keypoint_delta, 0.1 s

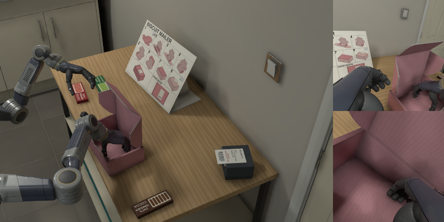R -221 1253 1205, -4 100 -2, 85 4 52, 70, tips 15 4 124, 21 90 125, 4 89 125, -13 90 122, -28 92 108. L -362 1067 1388, 32 69 -64, -94 18 -28, 71, tips 15 -4 125, 21 -89 126, 4 -90 125, -13 -90 122, -28 -92 108. Base. Camera 2092, 0 65 76, 100 0 0

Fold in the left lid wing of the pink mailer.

R502506500492498495500502499t500500500i500501500m500508501r500499500 L501501500495500499503498502t500500500i500500500m500500500r500500500l500500500 B509500500
